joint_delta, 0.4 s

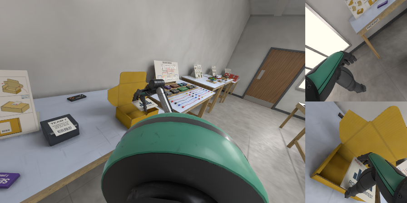R joints -16 42 75 104 47 -85 -13, 259 -715 917, -3 -18 -98, 84 -53 7, 96, tips 15 -13 123, 21 107 124, 4 104 125, -13 104 121, -28 99 105. L joints -18 34 70 123 89 -100 -41, 288 476 908, 8 -4 -100, -86 50 -8, 83, tips 14 2 124, 21 -96 125, 4 -96 125, -12 -96 121, -28 -97 106. Torso joints 186. Base. Head -78 23. Camera 108 -91 1263, 11 -90 -43, -96 -20 19

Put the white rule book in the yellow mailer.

R512500398438464606519492t500522504i500487504m500495500r500498501l500501499 L500499500500500500499500t500500500i500500500m500500500r500500500l500500500
